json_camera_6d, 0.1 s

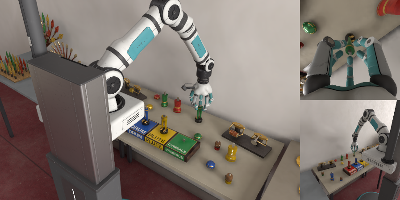R 274 32 1452, 0 85 53, 75 -35 56, 42, tips 0 -28 147, 28 -9 146, 17 23 147, -18 25 146, -27 -9 147. Base. Camera 905, 0 -85 -53
{"arm": {"position": [0.274, 0.032, 1.452], "rotation": [-0.665, -0.399, 0.632, 0.747, -0.354, 0.563], "gripper": 0.042, "thumb": [0.000, -0.028, 0.147], "index": [0.028, -0.009, 0.146], "middle": [0.017, 0.023, 0.147], "ring": [-0.018, 0.025, 0.146], "little": [-0.027, -0.009, 0.147]}, "base": [0.000, 0.000, 0.000]}

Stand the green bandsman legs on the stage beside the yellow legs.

{"arm": {"position": [0.275, 0.039, 1.456], "rotation": [-0.655, -0.400, 0.642, 0.756, -0.355, 0.550], "gripper": 0.033, "thumb": [0.000, -0.023, 0.147], "index": [0.024, -0.008, 0.146], "middle": [0.014, 0.019, 0.147], "ring": [-0.016, 0.022, 0.146], "little": [-0.022, -0.007, 0.147]}, "base": [0.000, 0.000, 0.000]}
